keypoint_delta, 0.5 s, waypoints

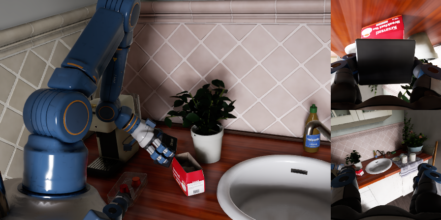R -47 354 431, 71 7 70, 67 25 -70, 115, tips 0 -72 116, 15 70 117, -15 70 117. L -51 598 1150, 73 68 3, -2 -2 100, 80, tips 0 51 116, 15 -51 117, -15 -53 117. Camera 740, -3 38 92, 100 8 0

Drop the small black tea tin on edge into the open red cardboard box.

R500500500 L531513473492469535543459574t500486499i500511500m500513500
